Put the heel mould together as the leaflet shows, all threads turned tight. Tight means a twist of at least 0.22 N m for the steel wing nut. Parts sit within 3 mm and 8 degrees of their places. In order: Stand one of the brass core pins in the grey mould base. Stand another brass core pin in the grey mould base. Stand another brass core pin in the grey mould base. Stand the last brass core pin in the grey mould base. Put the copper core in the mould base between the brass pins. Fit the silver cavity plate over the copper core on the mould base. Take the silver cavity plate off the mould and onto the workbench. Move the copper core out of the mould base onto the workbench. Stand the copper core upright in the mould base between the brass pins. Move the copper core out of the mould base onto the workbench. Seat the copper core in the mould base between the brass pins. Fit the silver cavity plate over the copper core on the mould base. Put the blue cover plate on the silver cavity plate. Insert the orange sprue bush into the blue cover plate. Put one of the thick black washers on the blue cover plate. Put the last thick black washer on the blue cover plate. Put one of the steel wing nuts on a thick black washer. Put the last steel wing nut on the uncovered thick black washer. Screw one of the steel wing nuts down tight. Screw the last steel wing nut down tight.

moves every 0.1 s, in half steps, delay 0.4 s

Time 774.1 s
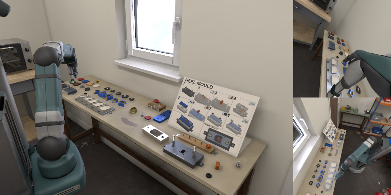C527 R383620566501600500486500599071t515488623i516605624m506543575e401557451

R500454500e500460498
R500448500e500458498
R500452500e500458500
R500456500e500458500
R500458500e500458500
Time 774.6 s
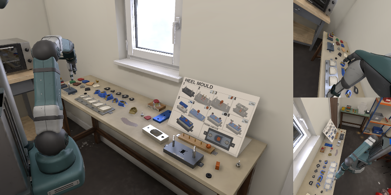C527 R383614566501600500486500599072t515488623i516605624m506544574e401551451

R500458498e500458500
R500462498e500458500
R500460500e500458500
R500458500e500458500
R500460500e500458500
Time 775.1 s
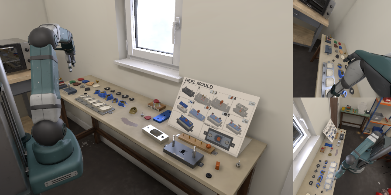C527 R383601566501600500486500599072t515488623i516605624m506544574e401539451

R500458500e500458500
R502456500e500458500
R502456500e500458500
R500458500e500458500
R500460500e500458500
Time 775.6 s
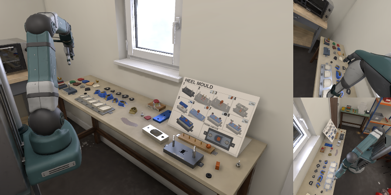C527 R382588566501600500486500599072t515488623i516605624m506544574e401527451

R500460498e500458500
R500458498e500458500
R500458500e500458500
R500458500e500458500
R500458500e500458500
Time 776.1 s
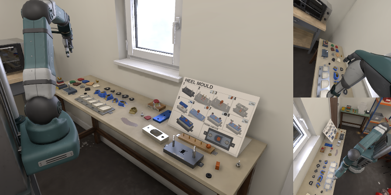C527 R383577566501600500486500599072t515488623i516605624m506544574e401516451

R500460500e500458500
R500466500e500458500
R500474500e500464500
R500482500e500478500
hold
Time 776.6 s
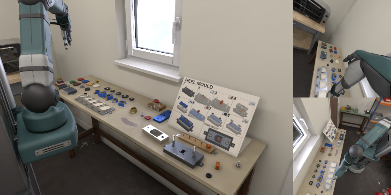C527 R383565566501600500486500599072t515488623i516605624m506544574e401504451

hold
hold
hold
hold
B500500494
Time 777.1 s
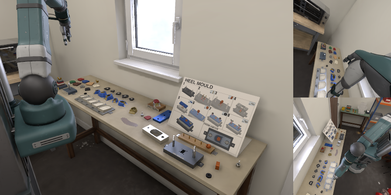C527 R383561566501600500486500599072t515488623i516605624m506544574e401497451

B500500482
B500500469
R504500498 B500500458
B500500448
R502498498 B500500439
B500500433
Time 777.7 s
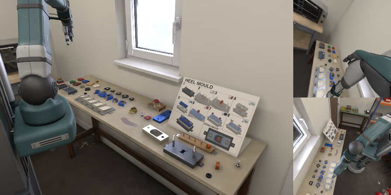C527 R388560567501600500490500599072t515488623i516605624m506544574e402497451

B500500428
R502500500 B500500425
B500500424
B500500426
B500500429
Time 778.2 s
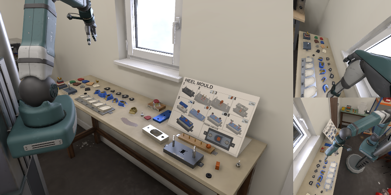C527 R424560564501600500512500599072t515488623i516605624m506544574e412497448

B500500434
B500500441
B500500451
R498498500 B500500461
B500500473
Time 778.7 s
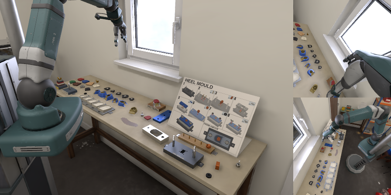C527 R468560549501600500539500592072t515488623i516605624m506544574e423497441

R498500500 B500500485
R498500502 B503500493
B514500489
B530499477
R511502495 B544499465
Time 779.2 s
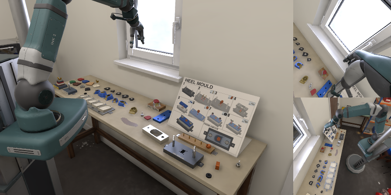C527 R488560536500600500553500585072t515488623i516605624m506544574e429497435

B551498460
R500500498 B551498459
R496498500 B545498464
B533499474
B518500487
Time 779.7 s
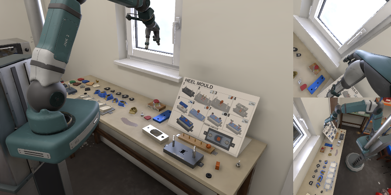C527 R513561524500600499560500580072t515488623i516605624m506544574e442497430

R491498505
hold
hold
hold
hold
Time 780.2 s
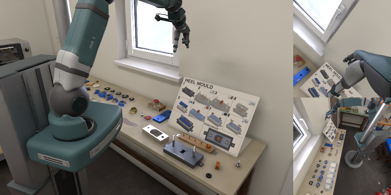C527 R543561507500600500568500574072t515488623i516605624m506544574e465497419

hold
hold
hold
hold
R500504498t500501500i500499500
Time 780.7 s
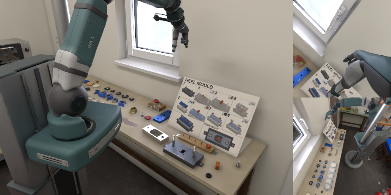C527 R542560508500600500567500574072t515488623i516605624m506544574e465497420

R503526490t500512501i500489501
R506552481498500498500t500512501i500488501
R511576471498498496500t500515501i500485501
R512594463496498496500t500513500i500486500
R509600459496498496500t500513500i500487500
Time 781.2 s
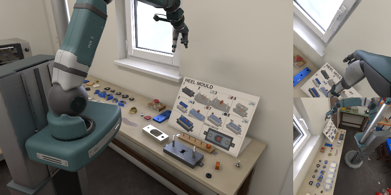C527 R542561508501600499567500574070t515489623i516604624m506544574e465497420

R507598456496498496500t500513500i500488500
R504596450496498496500t500512500i500488500
R498596447496498496500t500510500i500488500
R494594443496498496500t500509500i500489500
R493590441497498494500t500509500i499496500
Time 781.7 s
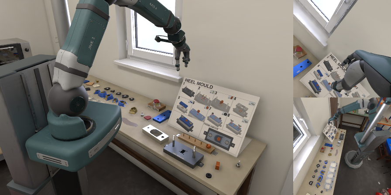C527 R544585499504600497566500575037t515511624i516581625m506544574e467497419

R487588438497498494500t500509500i499495500
R481584433494498495500t500504499i500494499
R476580431494498495500t501519494i503477493m500500497
R472578430494498495500t500507498i501492498m500500499
R468574428494500495500t502519493i503484493m500500498
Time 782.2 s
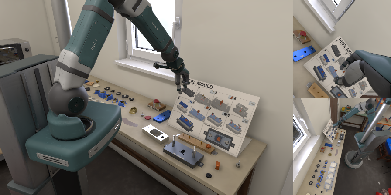C527 R543611484510599493565499576014t515526625i515567625m506544574e471499420

R466568428494500495500t499492503i498512504m500500502
R471554438494500495500
R477538455
R489520475
R497506492498500500500
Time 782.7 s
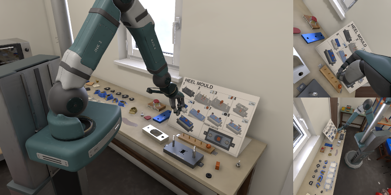C527 R535632465514598489564499577000t516540621i517551621m506544572e477502420

hold
hold
R512512515500498500500
R525528531498494498500
R535544548498492498500
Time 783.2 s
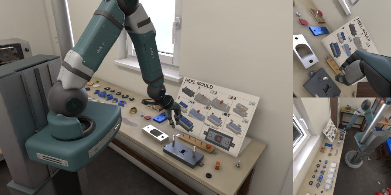C527 R531639456516598487564500577007t515531624i515563626m506544575e481505420

R542552559498492498500
R545556561498492498500
R542556559500492496500
R533550548500494496500
R522542533500496498500
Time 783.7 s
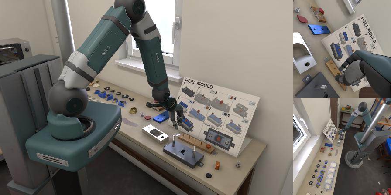C527 R537646464517598486561501580008t515530624i515563626m506544575e486511425

R512538519
R505534511500498498500
R502532504
R500530500
R498518500
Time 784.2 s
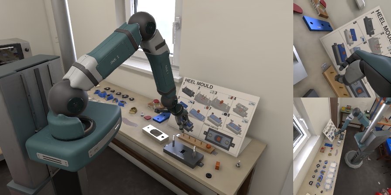C527 R546660477520597486556500583008t515530624i515563626m506544575e495526435

hold
R498500500
hold
hold
R500500498
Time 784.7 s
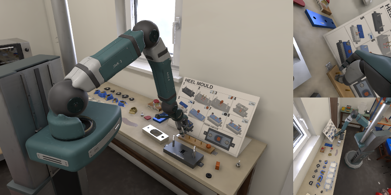C527 R547667478520597487555500583008t515530624i515563626m506544575e498533438

Rt500505500i500494500
hold
Rt500505500i501494500
R500500500t500505500i501494500
Rt500505500i501494500
Rt500505500i500494499
Rt500501500i500497499
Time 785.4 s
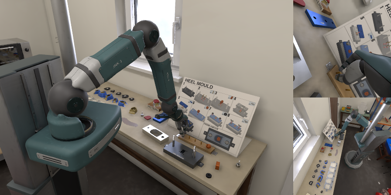C527 R547667477520597487555500583002t515534624i516559626m506544575e498533438

Rt501502499i501496499m500500499
Rm500500498
Rm500500497
Rt500502499i500497499
R500498500
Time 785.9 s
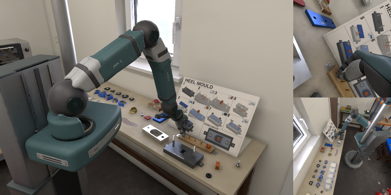C527 R547667477520597487555500583000t515538625i516554626m506544575e498533438

R500490500
R500478498
R501466490500502500500
R505458476500506500500
R514470449500510500500
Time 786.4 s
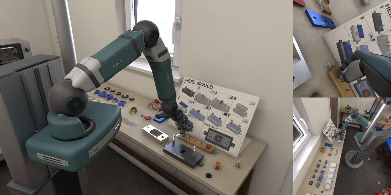C527 R547667477520597487555500583000t515537624i516553626m506544572e498533438

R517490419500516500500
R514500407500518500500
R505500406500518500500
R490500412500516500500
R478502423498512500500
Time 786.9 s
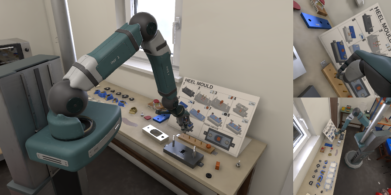C527 R548659472520597486559500581000t515537624i516553626m506544572e496526433

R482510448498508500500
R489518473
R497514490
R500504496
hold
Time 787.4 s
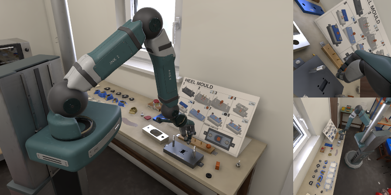C527 R547659448518597483570500571000t515538624i517552626m506544571e500523423

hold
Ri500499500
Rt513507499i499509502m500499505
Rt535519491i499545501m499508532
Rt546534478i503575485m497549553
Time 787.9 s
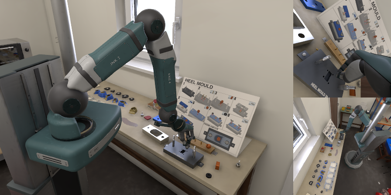C527 R546662445517597483571500570000t515538624i517552626m506544571e501524422

Rt535545464i506576473m498595534
Rt507549457i507550471m500595502
Rt495534469i508522482
Rt494516485
Rt497501500i500492508m500501499
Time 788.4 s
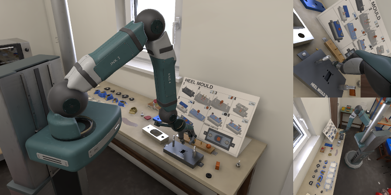C527 R546662445517597483571500570011t557562611i517607623m504568619e501524422

Rt497485510i492465523m499458517
Rt488471514i492432525m500412501
Rt474460508i495424514m502407465
Rt465457494m502442453
Rt469458492m502482468
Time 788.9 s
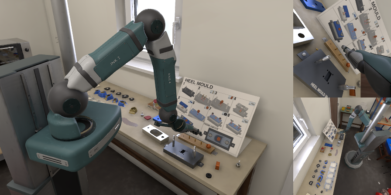C527 R546662445517597483571500570025t560601575i525638604m505646609e501524422

Rt473459492i500489498
Rt475459490
Rt477460491i500489498m500500498
Rt476460498i498496499m500501496
Rt476452518i497515500
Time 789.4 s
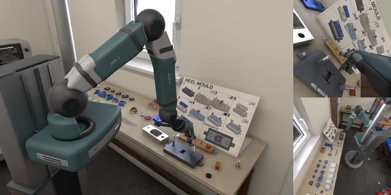C527 R546662445517597483571500570000t550587591i515562628m506544580e501524422

Rt473435530i495534498m500500498
Rt469412536i496534496m500499499
Rt466394538m500499499
Rt468396538i498514496
Rt461401532
Rt446446511i501505498
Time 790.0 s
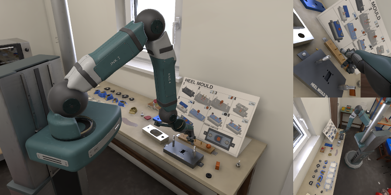C527 R546662445517597483571500570000t555591584i512587628m506544575e501524422

Rt485491500i502503499
Rt503506502i503507498m500500503
Rt535532499i504519492m499506524
Rt551559483i509533480m497543550
Rt542581463i508532476m495596532
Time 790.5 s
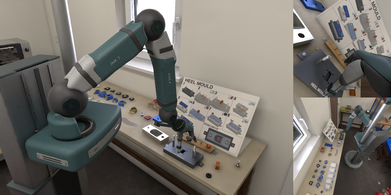C527 R546662445517597483571500570069t523489623i511604624m506543575e501524422

Rt503584453i508522482m495599503
Rt484557465i506510490m503563481
Rt480529482i504503497m504519488
Rt489508497i500494506m503504496
Rt495492507i493468522m500469516
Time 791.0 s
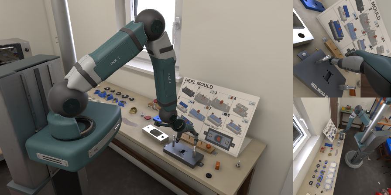C527 R546662445517597483571500570049t576545610i519632609m501585626e501524422

Rt490476513i491435527m500419508
Rt480462510i495426518m502405476
Rt469454498i499442503m503433455
Rt473465493m502474463
Ri500489498
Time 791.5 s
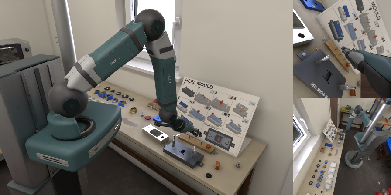C527 R546662445517597483571500570013t557597581i520622616m503629619e501524422

Rt493494496i500496499m500498493
Rt497497498i500496499m500500494
R499502512501504508500t499498499i501496499
R495504528504510521500
R492506539503514527500
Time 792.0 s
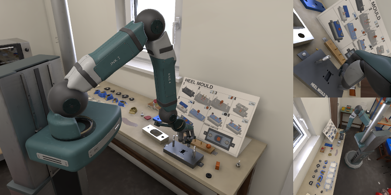C527 R546662445517597483571500570000t523547581i517553626m506544579e501524422

R491506547501514528500
R491504547501516528500
R491504547499516528500
R491508543497516524500
R492510537498514520500
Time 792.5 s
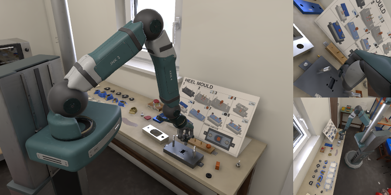C527 R544663451501599484576510565000t521544580i518548625m506544574e500524424

R493508523499508512500
hold
hold
R500498500500500500500
hold
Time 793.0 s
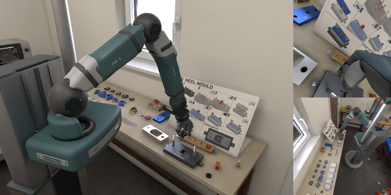C527 R541665462477596484580528553000t521544580i518548625m506544574e499527430

hold
R500512500
R500526498
R498530498
R496526498
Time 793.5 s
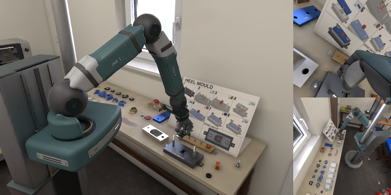C527 R540665463476596484580529553000t521544580i518548625m506544574e499528431

R494518501
R493512505
R493506507500498500500
R491504507
R489502509500496500500i499501500
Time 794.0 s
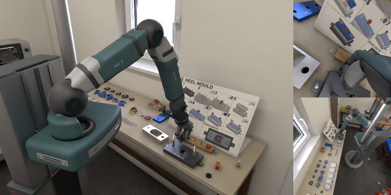C527 R540671463476596484580529553000t521544580i518548625m506544574e501532432

R489502509
R489502509500498500500i499502501
R489502509500498500500
R489502507500496500500i499503501
R491502507
